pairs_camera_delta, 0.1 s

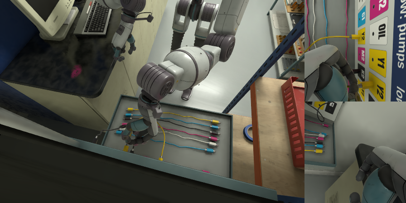R -135 -237 785, 5 45 89, -70 65 -29, 17, tips 24 32 133, 25 84 136, 9 54 93. L -89 144 538, -77 61 21, -55 -46 -69, 0, tips 24 -49 134, 28 -66 136, 9 -56 78. Base. Camera 1539, -7 -46 -88

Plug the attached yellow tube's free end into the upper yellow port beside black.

R: position x=+0 y=-1 z=-1 rotation rx=-0.1 ry=+0.0 rz=+0.0 grip=+1 thumb thumb_x=+0 thumb_y=+0 thumb_z=+0 index index_x=+0 index_y=+0 index_z=+0 middle middle_x=+0 middle_y=+0 middle_z=+0 | L: position x=-3 y=+15 z=-5 rotation rx=+0.2 ry=+0.1 rz=+0.1 thumb thumb_x=+5 thumb_y=-28 thumb_z=-19 index index_x=+6 index_y=+25 index_z=-18 middle middle_x=+0 middle_y=+0 middle_z=-1 | base forward=+0 left=+0 turn_left=+0.0
